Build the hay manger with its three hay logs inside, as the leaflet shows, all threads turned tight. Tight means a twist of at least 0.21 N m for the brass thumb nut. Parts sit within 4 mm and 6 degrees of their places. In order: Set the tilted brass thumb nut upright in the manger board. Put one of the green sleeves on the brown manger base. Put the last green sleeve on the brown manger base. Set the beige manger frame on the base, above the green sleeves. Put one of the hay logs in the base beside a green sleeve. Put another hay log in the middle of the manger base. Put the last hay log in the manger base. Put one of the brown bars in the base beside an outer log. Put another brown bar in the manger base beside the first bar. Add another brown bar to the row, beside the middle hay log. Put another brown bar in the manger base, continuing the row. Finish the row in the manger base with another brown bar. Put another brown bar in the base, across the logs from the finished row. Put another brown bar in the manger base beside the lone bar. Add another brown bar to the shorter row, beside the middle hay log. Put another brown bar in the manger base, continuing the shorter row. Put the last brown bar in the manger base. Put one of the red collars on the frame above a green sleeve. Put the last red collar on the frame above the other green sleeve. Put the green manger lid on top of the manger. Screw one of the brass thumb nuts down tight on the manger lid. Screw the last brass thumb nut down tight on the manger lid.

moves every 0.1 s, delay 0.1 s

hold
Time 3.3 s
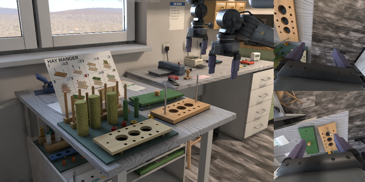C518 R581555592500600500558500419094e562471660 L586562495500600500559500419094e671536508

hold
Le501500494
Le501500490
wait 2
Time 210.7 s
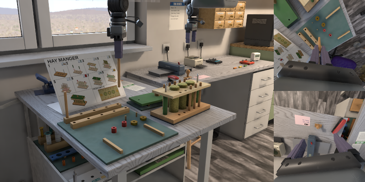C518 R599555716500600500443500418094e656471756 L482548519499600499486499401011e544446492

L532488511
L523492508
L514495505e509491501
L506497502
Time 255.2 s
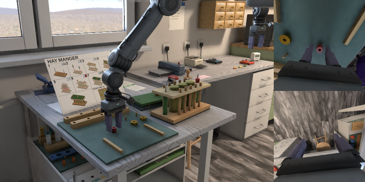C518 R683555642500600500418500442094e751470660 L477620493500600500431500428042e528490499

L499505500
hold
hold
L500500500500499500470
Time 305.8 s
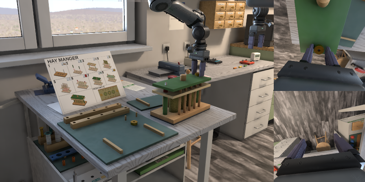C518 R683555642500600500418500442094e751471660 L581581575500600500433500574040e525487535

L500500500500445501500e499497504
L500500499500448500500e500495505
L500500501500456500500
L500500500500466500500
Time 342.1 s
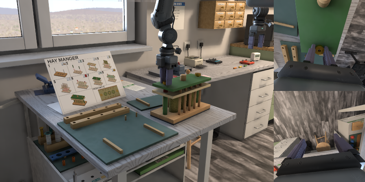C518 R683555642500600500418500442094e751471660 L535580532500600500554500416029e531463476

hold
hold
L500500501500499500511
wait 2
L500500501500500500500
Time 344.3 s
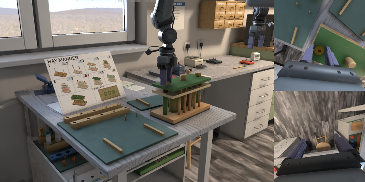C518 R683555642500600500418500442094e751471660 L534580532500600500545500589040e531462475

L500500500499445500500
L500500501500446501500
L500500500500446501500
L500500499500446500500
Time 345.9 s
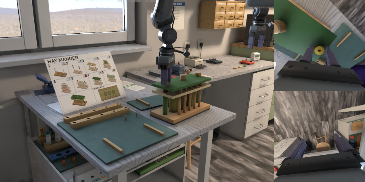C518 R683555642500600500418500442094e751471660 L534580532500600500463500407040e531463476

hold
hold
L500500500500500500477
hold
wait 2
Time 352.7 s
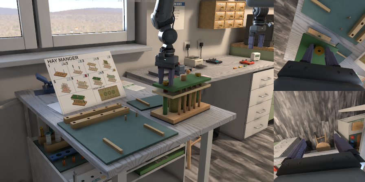C518 R683555642500600500418500442094e751471660 L534581532500600500411500546040e531463476

L500500500500446500500
L500500500500446500500
L500500500500445500500
L500500500500445500500
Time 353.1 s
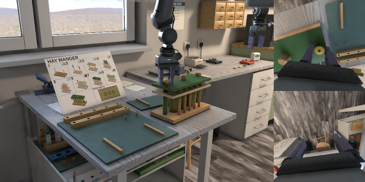C518 R683555642500600500418500442094e751471660 L535581532500600500406500465040e531463476

L500500500500447500500
L500500500500455500500
L500500500500466500500
L500500500500481500500
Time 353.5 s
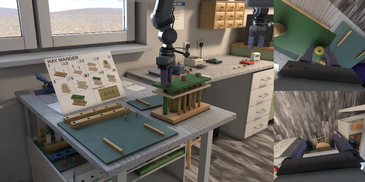C518 R683555642500600500418500442094e751471660 L535581532500600499458500409040e531463476

hold
L500500500500499500500
L500500500500500500477
hold
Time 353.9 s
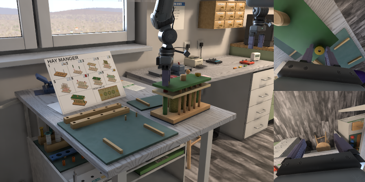C518 R683555642500600500418500442094e751471660 L535581532500600499474500403040e531463476

hold
hold
hold
hold
L500500500500502500500
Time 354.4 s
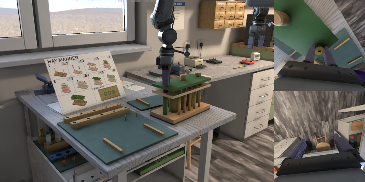C518 R683555642500600500418500442094e751471660 L535581532500600499474499403029e531463476

L500500500500514500500
L500500500500528500500
L500500501501541500500
L500500501501550500500
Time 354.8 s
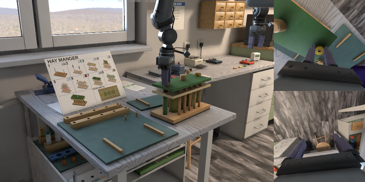C518 R683555642500600500418500442094e751471660 L535581532500600499460499408029e531463476

L500500501500553500500
L500500501500554500500
L500500501500555500500
L500500500500555500500
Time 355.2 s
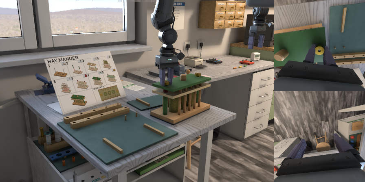C518 R683555642500600500418500442094e751471660 L535581532500600499408500460029e531463476

L500500501500554499500
L500500501500554499500
L500500501500555500500
L500500501500555500500
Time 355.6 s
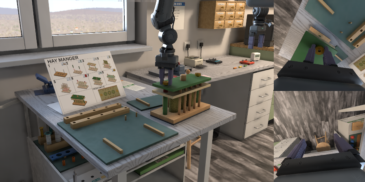C518 R683555642500600500418500442094e751471660 L535581532500600500414500551029e531463476

L500500500500554499500
L500500500500554499500
L500500500500555500500
L500500500500555500500
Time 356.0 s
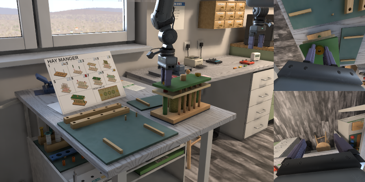C518 R683555642500600500418500442094e751471660 L535581532500600500479500598029e531463476

L500500500500554500500
L500500500500554500500
L500500500500554500500
L500500500500555500500
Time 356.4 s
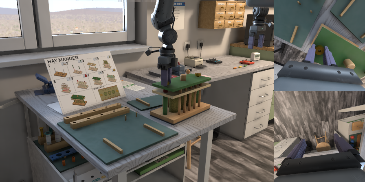C518 R683555642500600500418500442094e751471660 L535581532500600500558500581029e531463476

L500500500500555500500
L500500500499554500500
L500500500499554500500
L500500500500555500500
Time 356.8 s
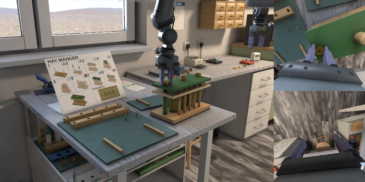C518 R683555642500600500418500442094e751471660 L535581532500600500599500512029e531463476

L500500500500555500500
L500500500500553500500
L500500500500545500500
L500500500500535500500
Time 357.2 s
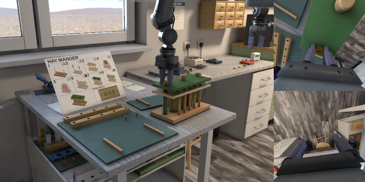C518 R683555642500600500418500442094e751471660 L535581532500600500576500435029e531463476

L500500500500520500500
hold
hold
L500500500500500500511
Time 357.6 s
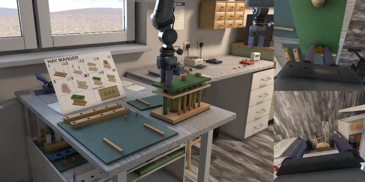C518 R683555642500600500418500442094e751471660 L535581532500600500550500413029e531463476

hold
hold
hold
hold
hold
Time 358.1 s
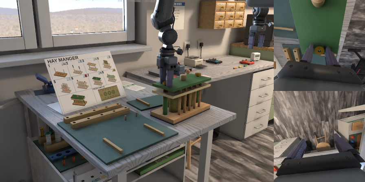C518 R683555642500600500418500442094e751471660 L535581532500600500550500413040e531463476

L500500500500497500500
L500500500500486500500
L500500500500473500500
L500500500500459500500
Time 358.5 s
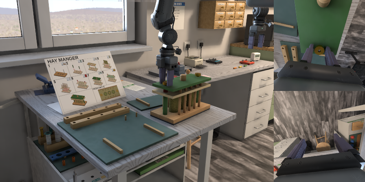C518 R683555642500600500418500442094e751471660 L535581532500600500563500422040e531463476

L500500500500450500500
L500500500500446500500
L500500500500445500500
L500500500500446500500
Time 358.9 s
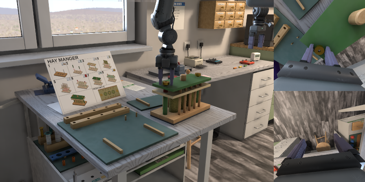C518 R683555642500600500418500442094e751471660 L535581532500600500599500487040e531463476

L500500500500446500500
L500500500500446500500
L500500500500445500500
L499500500500445500500
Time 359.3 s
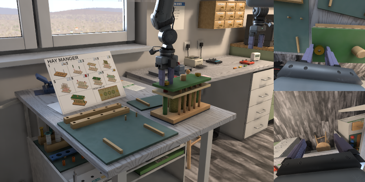C518 R683555642500600500418500442094e751471660 L535581532500600500577500564040e531463476

L499500500500446500500
L500500500500446500500
L500500500500445500500
L500500500499445500500
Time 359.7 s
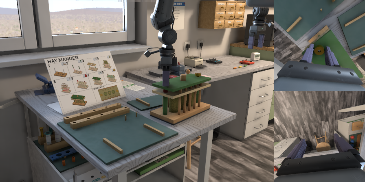C518 R683555642500600500418500442094e751471660 L534581532500600500504500600040e531463476

L500500500499446500500
L500500500500446501500
L500500500500446501500
L500500500500445500500
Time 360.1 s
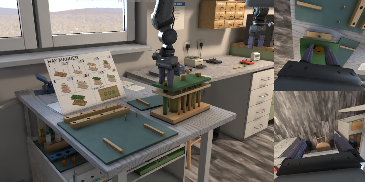C518 R683555642500600500418500442094e751471660 L534581532499600500429500571040e531463476

L500500500500445500500
L500500500500446500500
L501500500500446500500
L500500500500446500500
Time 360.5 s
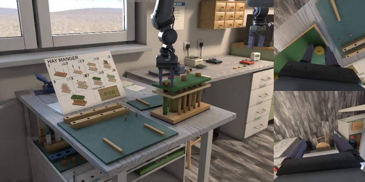C518 R683555642500600500418500442094e751471660 L534581532500600500400500505040e531463476

L500500500500445500500
L500500500501445500500
L500500500501447500500
L500500500500455500500
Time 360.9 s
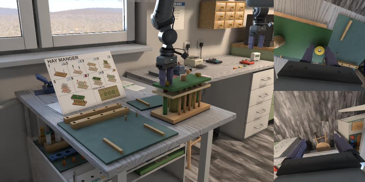C518 R683555642500600500418500442094e751471660 L534581532500600500437500423040e531463476

L500500500500466500500
L500500500500481500500
hold
L500500500500499500500
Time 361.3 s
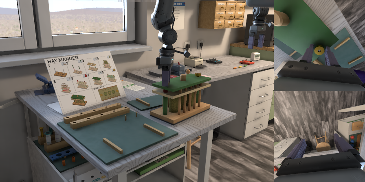C518 R683555642500600500418500442094e751471660 L535581532500600500474500403040e531463476

L500500500500500500477
hold
hold
hold
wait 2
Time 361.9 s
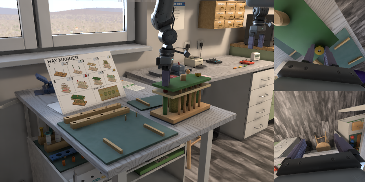C518 R683555642500600500418500442094e751471660 L535581532500600500474500403029e531463476

L500500500500502500500
L500500500500513500500
L500500500500526500500
L500500500500539500500
